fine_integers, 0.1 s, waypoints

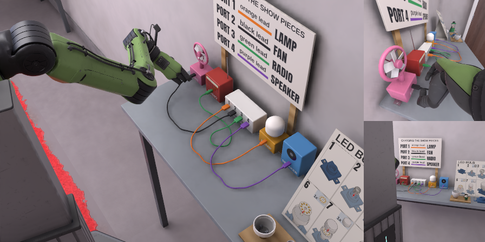R 313 -608 50, 13 -54 -83, -97 -23 1, 15, tips 17 26 107, 17 68 108, 6 44 74, -10 40 66. Base. Camera -837 -259 1127, 65 -18 -74, -35 -93 -8
31330,-60821,4989,21227,-16678,6422,1464,1738,2617,10661,1726,6799,10778,582,4363,7368,-970,4029,6593,0,0,0

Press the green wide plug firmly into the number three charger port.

31056,-59670,7502,21732,-15587,7055,1460,1732,2628,10704,1691,6866,10744,665,4309,7331,-970,4031,6571,-25,0,12
